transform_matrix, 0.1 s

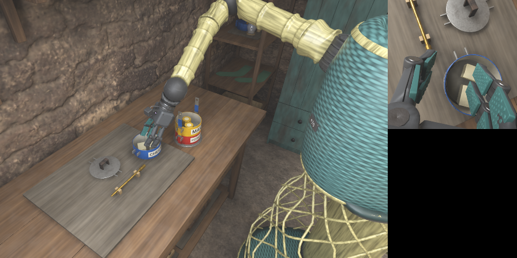R 734 -140 130, 43 21 -87, 43 -90 -1, 56. Base. Camera 534 633 824, 2 -77 -63, -100 -6 4
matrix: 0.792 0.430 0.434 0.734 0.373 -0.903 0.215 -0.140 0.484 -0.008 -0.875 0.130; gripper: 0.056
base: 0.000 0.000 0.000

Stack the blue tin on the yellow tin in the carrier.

matrix: 0.792 0.430 0.433 0.735 0.372 -0.903 0.216 -0.140 0.484 -0.010 -0.875 0.100; gripper: 0.028
